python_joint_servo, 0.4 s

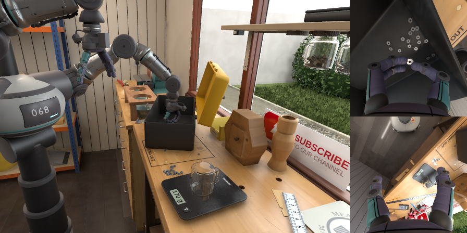R joints 143 -12 56 41 155 106 135, 324 23 357, 0 0 -100, 0 100 0, 83, tips 0 -50 96, 8 49 97, -8 49 97. L joints 137 29 -18 83 -10 -47 43, 337 392 101, 0 0 -100, -35 -94 0, 5, tips 0 9 83, 8 -7 84, -8 -9 85. Torso joints 390. Camera 722 -346 462, -42 83 -37, 89 46 3
right.servo_j([2.490, -0.201, 0.970, 0.717, 2.702, 1.850, 2.358])
right.gripper.move(0.083)
right.move_thumb(0.000, -0.050, 0.096)
right.move_index(0.008, 0.049, 0.097)
right.move_middle(-0.008, 0.049, 0.097)
left.servo_j([2.392, 0.509, -0.316, 1.455, -0.177, -0.821, 0.759])
left.gripper.move(0.005)
left.move_thumb(0.000, 0.009, 0.083)
left.move_index(0.008, -0.007, 0.084)
left.move_middle(-0.008, -0.009, 0.085)
torso.move(0.390)

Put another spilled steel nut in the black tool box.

right.servo_j([2.490, -0.199, 0.969, 0.718, 2.701, 1.850, 2.357])
left.servo_j([2.433, 0.394, -0.349, 1.439, -0.070, -0.910, 0.974])
left.gripper.move(0.013)
left.move_thumb(0.000, 0.013, 0.083)
left.move_index(0.008, -0.011, 0.084)
left.move_middle(-0.008, -0.012, 0.085)
